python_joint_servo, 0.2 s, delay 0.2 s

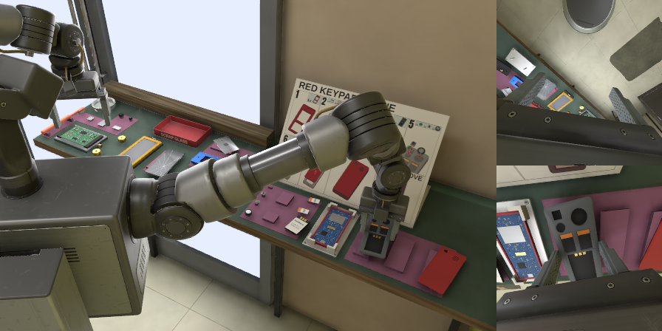R joints 3 118 -52 94 -40 24 -62, 234 -740 52, 0 -1 -100, -44 -90 1, 65. L joints 155 -2 -118 104 -39 56 -154, 386 -16 331, 0 0 -100, 0 100 0, 110. Torso joints 803. Base. Camera -608 -363 941, 79 -4 -61, -6 -100 -1
right.servo_j([0.045, 2.054, -0.907, 1.638, -0.691, 0.422, -1.084])
right.gripper.move(0.065)
left.servo_j([2.703, -0.043, -2.063, 1.808, -0.680, 0.969, -2.688])
left.gripper.move(0.110)
torso.move(0.803)
base.move(0.000, 0.000, 0.000)

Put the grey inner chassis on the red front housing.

right.servo_j([-0.018, 2.034, -0.641, 1.860, -0.824, 0.270, -0.761])
right.gripper.move(0.063)
